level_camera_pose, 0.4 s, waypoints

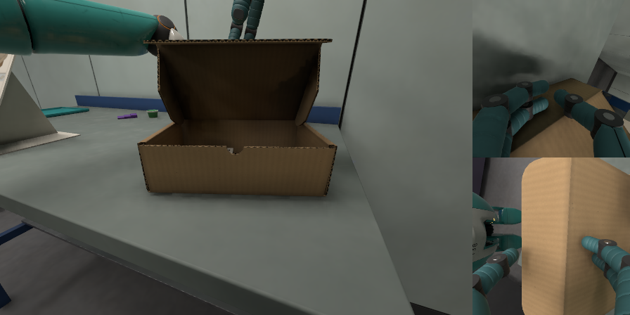R 3 -51 295, -25 89 -38, -4 38 93, 82, tips 0 -48 145, 12 44 147, -12 58 147. L 8 95 423, 68 72 -12, 73 -68 4, 6, tips 0 12 145, 12 -11 146, -12 -11 146. Base. Head 4 22. Camera 154, 0 38 93, 100 0 0
R501487324475589462496538593082t500500500i500500500m500500500 L502524356568572488573432504006t500500500i500500500m500500500 B500500500 E500500

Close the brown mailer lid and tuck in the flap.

R501490326475590465497536593076t500509500i500506500 Lm500500501 E500499
